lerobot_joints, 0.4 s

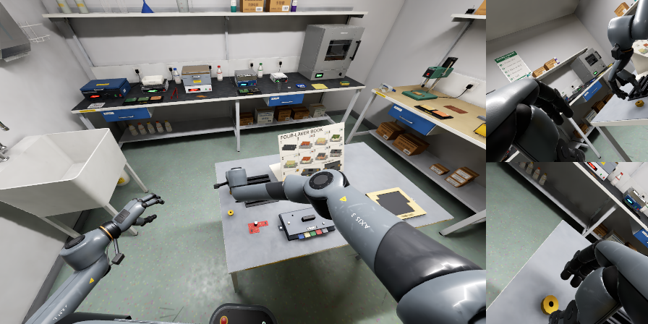R joints 72 10 -110 56 41 -34 88, 645 91 61, 0 0 -100, 97 26 0, 45, tips 17 16 124, 26 78 125, 6 78 125, -13 40 67. L joints -35 42 1 102 -33 28 66, 437 361 172, 58 -27 -77, -70 32 -64, 46, tips 17 -15 123, 26 -78 125, 6 -78 125, -13 -40 67. Torso joints 843. Base. Head 3 45. Camera 131 6 751, 71 3 -70, 5 -100 0
{"right_j1.pos": 71.9, "right_j2.pos": 9.5, "right_j3.pos": -110.4, "right_j4.pos": 55.5, "right_j5.pos": 40.7, "right_j6.pos": -34.4, "right_j7.pos": 88.3, "right_grip.pos": 47, "right_thumb_x.pos": 16.5, "right_thumb_y.pos": 15.7, "right_thumb_z.pos": 123.8, "right_index_x.pos": 26.3, "right_index_y.pos": 77.7, "right_index_z.pos": 124.6, "right_middle_x.pos": 5.6, "right_middle_y.pos": 77.7, "right_middle_z.pos": 124.7, "right_ring_x.pos": -13.1, "right_ring_y.pos": 40.2, "right_ring_z.pos": 66.5, "left_j1.pos": -34.7, "left_j2.pos": 41.8, "left_j3.pos": 1.4, "left_j4.pos": 102.3, "left_j5.pos": -33.0, "left_j6.pos": 28.2, "left_j7.pos": 66.0, "left_grip.pos": 48, "left_thumb_x.pos": 16.9, "left_thumb_y.pos": -15.2, "left_thumb_z.pos": 123.4, "left_index_x.pos": 26.4, "left_index_y.pos": -78.1, "left_index_z.pos": 125.1, "left_middle_x.pos": 5.6, "left_middle_y.pos": -77.7, "left_middle_z.pos": 124.7, "left_ring_x.pos": -13.1, "left_ring_y.pos": -40.3, "left_ring_z.pos": 66.7, "t1.pos": 843.4, "forward.pos": 0.0, "left.pos": 0.0, "turn_left.pos": 0.0, "pan.pos": 2.7, "tilt.pos": 44.6}

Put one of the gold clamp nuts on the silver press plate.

{"right_j1.pos": 71.6, "right_j2.pos": 9.2, "right_j3.pos": -110.3, "right_j4.pos": 54.9, "right_j5.pos": 40.4, "right_j6.pos": -34.5, "right_j7.pos": 88.5, "right_grip.pos": 47, "right_thumb_x.pos": 16.6, "right_thumb_y.pos": 15.9, "right_thumb_z.pos": 123.8, "right_index_x.pos": 25.9, "right_index_y.pos": 77.8, "right_index_z.pos": 124.6, "right_middle_x.pos": 5.6, "right_middle_y.pos": 77.8, "right_middle_z.pos": 124.5, "right_ring_x.pos": -13.0, "right_ring_y.pos": 40.2, "right_ring_z.pos": 66.6, "left_j1.pos": -34.5, "left_j2.pos": 41.5, "left_j3.pos": 1.6, "left_j4.pos": 101.9, "left_j5.pos": -33.0, "left_j6.pos": 28.7, "left_j7.pos": 65.4, "left_grip.pos": 48, "left_thumb_x.pos": 17.0, "left_thumb_y.pos": -15.3, "left_thumb_z.pos": 123.5, "left_index_x.pos": 26.1, "left_index_y.pos": -78.3, "left_index_z.pos": 125.1, "left_middle_x.pos": 5.6, "left_middle_y.pos": -77.8, "left_middle_z.pos": 124.7, "left_ring_x.pos": -13.4, "left_ring_y.pos": -40.8, "left_ring_z.pos": 66.3, "t1.pos": 843.4, "forward.pos": 0.1, "left.pos": 0.0, "turn_left.pos": 0.0, "pan.pos": 2.6, "tilt.pos": 44.7}
